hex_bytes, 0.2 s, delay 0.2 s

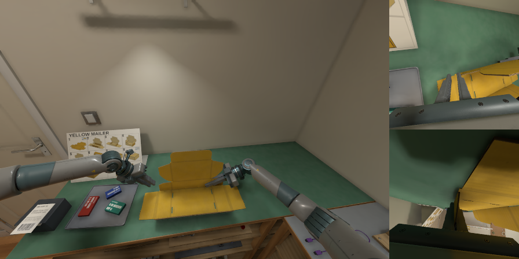R 74 659 481, -88 46 -9, 10 0 -99, 3. L -234 611 449, 40 88 25, 91 -42 3, 18. Base. Camera 685, 0 52 86, 100 0 0

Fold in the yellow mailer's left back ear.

8027FC802800800800FFF6F48AA90785784F7F6FFF800800800
